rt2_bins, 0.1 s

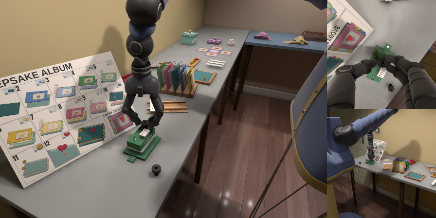R 610 47 87, -1 0 -100, -93 -38 1, 23, tips 0 -23 175, 15 21 176, -15 24 178. Base. Camera 303 552 509, 36 -77 -54, -90 -43 1

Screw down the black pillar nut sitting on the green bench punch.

0 127 129 134 129 126 126 215 128 127 129 128 130 128 128 129 128 128 128 128
